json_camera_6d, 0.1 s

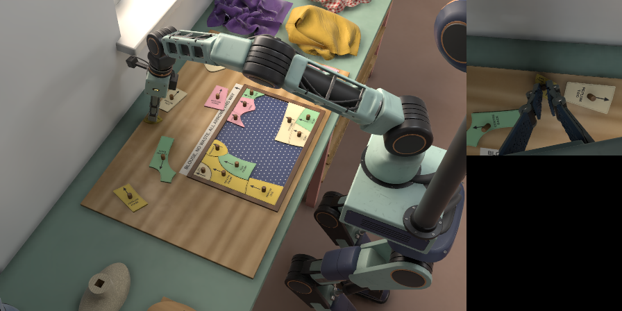R -233 -125 1572, -21 57 79, 9 -80 60, 11. Base. Camera 1220, 0 -60 -80
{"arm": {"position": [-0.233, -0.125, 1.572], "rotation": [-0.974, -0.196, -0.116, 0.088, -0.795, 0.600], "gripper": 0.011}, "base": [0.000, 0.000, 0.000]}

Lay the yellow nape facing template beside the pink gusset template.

{"arm": {"position": [-0.231, -0.129, 1.568], "rotation": [-0.974, -0.192, -0.119, 0.084, -0.795, 0.600], "gripper": 0.000}, "base": [0.000, 0.000, 0.000]}
